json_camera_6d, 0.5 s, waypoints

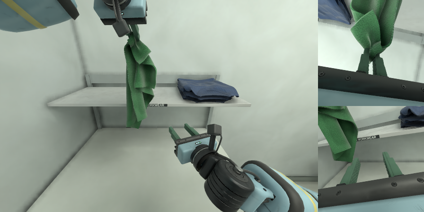R 74 84 417, -32 -38 87, 95 -14 29, 53. L -80 -223 367, 8 9 99, -100 -3 8, 10. Base. Head 0 23. Camera 1447, 0 -92 -39
{"right": {"position": [0.074, 0.084, 0.417], "rotation": [-0.010, -0.914, -0.407, 0.948, -0.138, 0.287], "gripper": 0.053}, "left": {"position": [-0.080, -0.223, 0.367], "rotation": [-0.040, 0.996, -0.086, -0.996, -0.034, 0.078], "gripper": 0.010}, "base": [0.000, 0.000, 0.000], "head": [0.000, 0.399]}

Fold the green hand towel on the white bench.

{"right": {"position": [-0.004, 0.076, 0.414], "rotation": [-0.008, -0.905, -0.424, 0.985, -0.081, 0.154], "gripper": 0.053}, "left": {"position": [-0.080, -0.224, 0.366], "rotation": [-0.042, 0.996, -0.083, -0.996, -0.035, 0.081], "gripper": 0.006}, "base": [0.000, 0.000, 0.000], "head": [0.000, 0.400]}
